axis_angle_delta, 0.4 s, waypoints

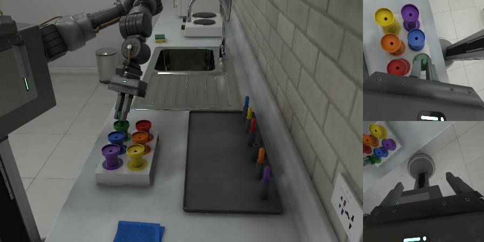R 296 -113 342, 0 0 -100, 0 -100 0, 110. L 373 187 122, -4 -53 -85, -100 9 0, 13. Base. Camera 909 -556 606, -35 80 -49, 92 40 -2

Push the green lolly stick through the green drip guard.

right position: 0.0 0.0 0.0
left position: 0.0 0.0 -0.6; rotation: 0.23 -0.88 0.41 0.2; gripper: 2.8
base: 0.0 0.0 0.0
